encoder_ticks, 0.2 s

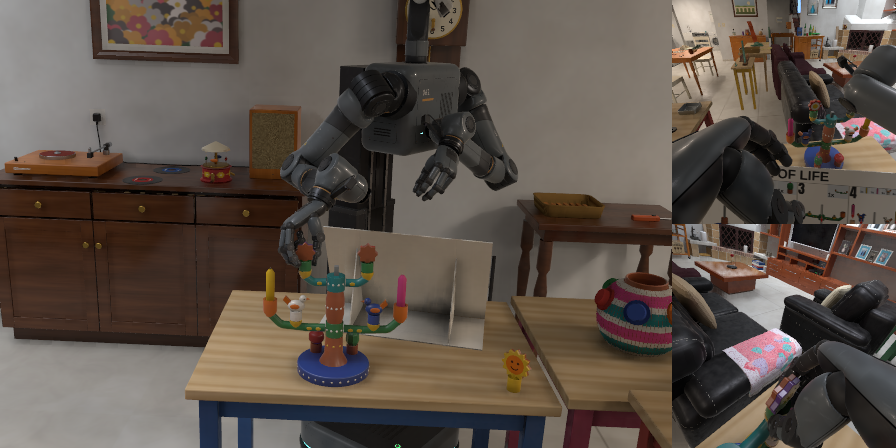R joints -41 16 33 128 -3 -82 103, 191 -633 258, 34 -19 -92, -50 -87 -1, 20, tips 17 29 123, 25 67 124, 6 64 124, -14 43 56. L joints 31 10 -73 130 21 -75 69, 236 -238 358, -39 -42 -82, -73 68 0, 40, tips 17 -19 123, 26 -75 125, 6 -75 125, -13 -40 67. Torso joints 777. Base. Camera 1121 -1731 754, -59 76 -28, 78 62 3
1580,2231,2419,3507,2009,1116,3219,20,17,29,123,25,67,124,6,64,124,-14,43,56,2405,2156,1214,3522,2284,1196,2836,40,17,-19,123,26,-75,125,6,-75,125,-13,-40,67,777,0,0,2048

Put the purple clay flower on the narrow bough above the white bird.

1581,2231,2419,3506,2008,1117,3220,21,17,28,123,25,67,124,6,64,124,-13,42,56,2405,2156,1214,3522,2284,1196,2836,40,17,-18,123,26,-75,125,6,-75,125,-13,-40,66,777,0,0,2048
